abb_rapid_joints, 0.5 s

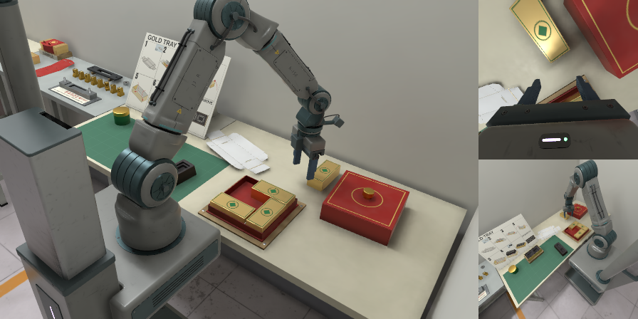R joints 2 32 -21 109 16 43 -1, 515 -152 82, -1 0 -100, -51 -86 0, 72. Torso joints 484. Base. Camera -400 -596 777, 67 49 -56, 61 -79 3
MoveAbsJ [2.1,31.7,-20.8,108.8,15.8,42.8,-1.4], vmax, fine, tool0;
g_MoveTo 71.8;
Set_torso [484.2];
Set_base [0.0,0.0,0.0];

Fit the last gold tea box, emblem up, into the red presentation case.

MoveAbsJ [10.0,39.6,-12.6,92.2,10.4,49.8,-25.5], vmax, fine, tool0;
Set_base [0.1,0.0,0.0];
